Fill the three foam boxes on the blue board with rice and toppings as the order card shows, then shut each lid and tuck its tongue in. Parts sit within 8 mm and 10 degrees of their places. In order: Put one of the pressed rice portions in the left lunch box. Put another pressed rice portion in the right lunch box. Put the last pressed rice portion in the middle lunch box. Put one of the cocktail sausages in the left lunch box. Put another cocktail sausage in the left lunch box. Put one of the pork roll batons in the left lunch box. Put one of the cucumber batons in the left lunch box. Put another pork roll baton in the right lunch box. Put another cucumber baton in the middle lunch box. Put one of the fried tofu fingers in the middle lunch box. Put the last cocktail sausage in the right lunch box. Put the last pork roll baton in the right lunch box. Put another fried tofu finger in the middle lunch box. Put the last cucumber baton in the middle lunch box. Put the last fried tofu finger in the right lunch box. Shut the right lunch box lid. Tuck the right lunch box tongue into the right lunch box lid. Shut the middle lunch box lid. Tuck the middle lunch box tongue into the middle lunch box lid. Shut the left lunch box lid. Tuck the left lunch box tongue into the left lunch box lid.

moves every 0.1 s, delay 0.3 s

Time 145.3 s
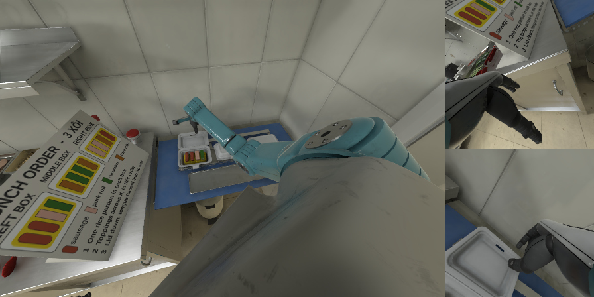C550 R460629400501600502481498598016t515525624i515569625m506543574e521594325 L412645231500600500574500433096t515512623i521394624m504394625e463600149 E452549

hold
hold
hold
hold
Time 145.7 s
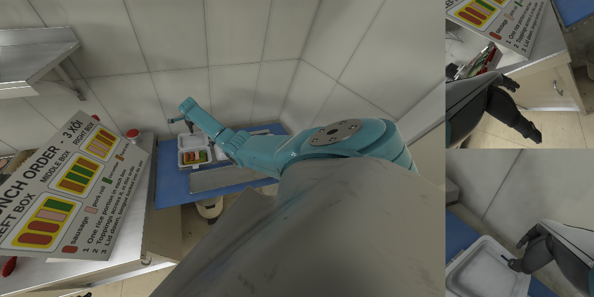C550 R455633404500600500481500598017t515525624i516569625m506543574e512588328 L412645231500600500574500433096t515512623i521394624m504394625e463600149 E452549

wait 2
R500511499
R501521499
R501525499
R500522500
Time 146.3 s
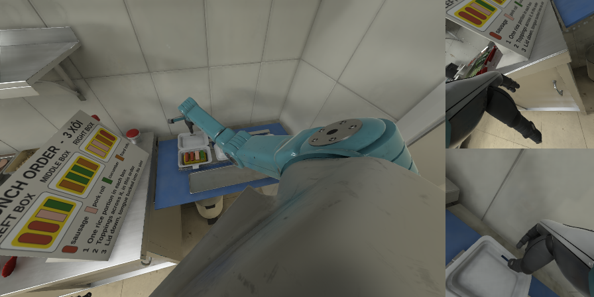C550 R455634404500600500481500598017t515525624i516569625m506543574e512588328 L412645231500600500574500433096t515512623i521394624m504394625e463600149 E452549

R500516499500500500500
R500509497
R501499495
R501489494t500498500i500502500
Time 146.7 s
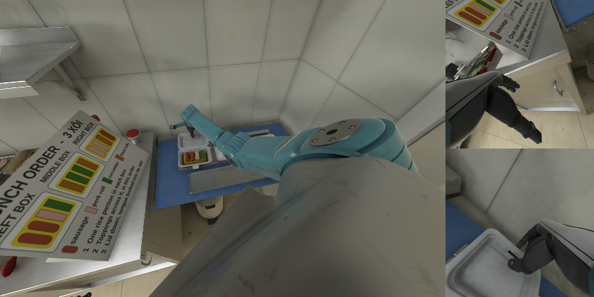C550 R456643403500600500481500598017t515524624i516569625m506543574e511588327 L412645231500600500574500433096t515512623i521394624m504394625e463600149 E452549

R502478493
R502470491t500497500i500503500
R503465487t500497500i499503500
R503464483t500497500i499503500
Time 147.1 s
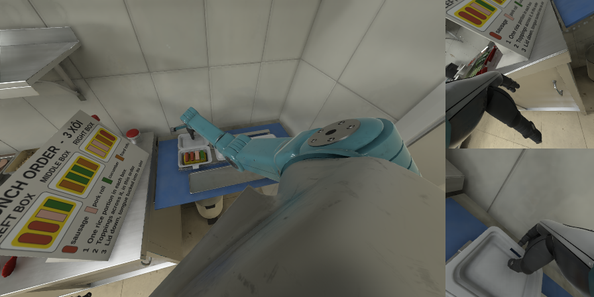C550 R456643402500600500481500598017t515524624i516569625m506543574e512590326 L412645231500600500574500433096t515512623i521394624m504394625e463600149 E452549

R504465477t500496500i500504500e510506497
R505468472
R507473466t500495500i500504500
R507477462t500497500i500502500
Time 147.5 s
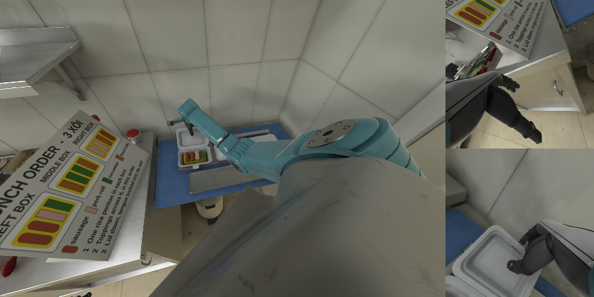C550 R457629397500600500481499598022t515521624i515573625m506543574e516593324 L412645231500600500574500433096t515512623i521394624m504394625e463600149 E452549

R507483459t500495500i500504500
R507489457t500498500i500502500
R508497456t500495500i500505500
R509502456t501498500i500502500
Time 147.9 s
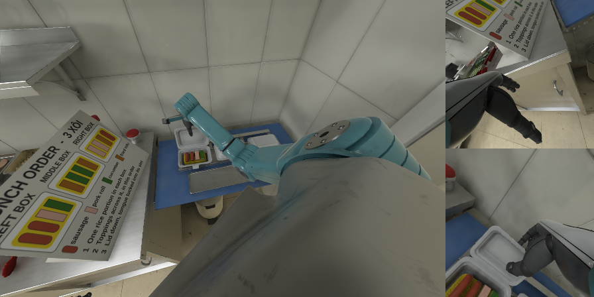C550 R459617383500600501481499598029t515516624i515577625m506543574e520597321 L412645231500600500574500433096t515512623i521394624m504394625e463600149 E452549

R508508459t501494500i500506500
R506512463t500498500i500502500
R505513471t500493500i500506500
R503510479t500498500i500501500
